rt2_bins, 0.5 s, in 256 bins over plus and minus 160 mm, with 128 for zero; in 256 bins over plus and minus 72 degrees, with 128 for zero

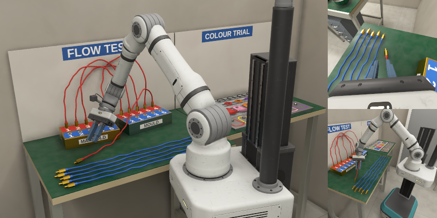R 413 -394 886, 51 41 -75, 63 -77 1, 21. Base. Camera 451 1033 1532, -22 -91 -35, -97 24 -2

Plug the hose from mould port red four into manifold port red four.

0 144 128 116 129 128 128 205 128 128 128
